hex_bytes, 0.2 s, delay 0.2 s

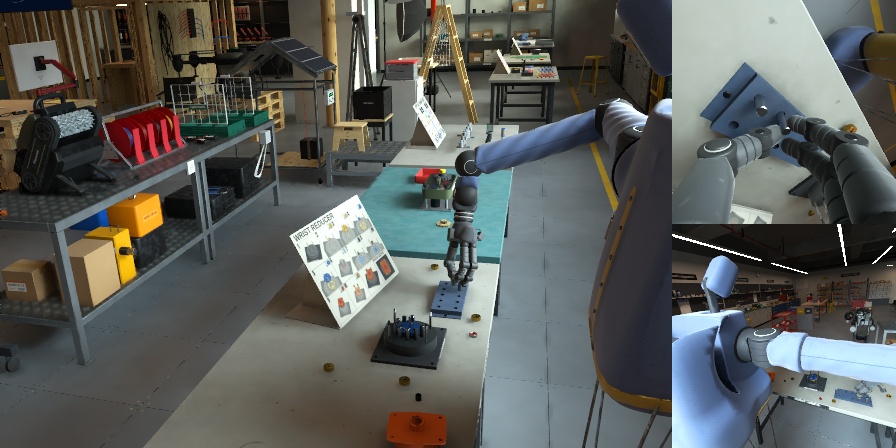R 337 816 1739, -15 91 -39, 44 -29 -85, 1, tips 0 -13 176, 15 13 178, -15 7 176. Base. Camera 871, -2 33 94, 100 5 0

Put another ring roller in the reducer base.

7CB8347507F7805805FF980080880C800800800800800800800800800
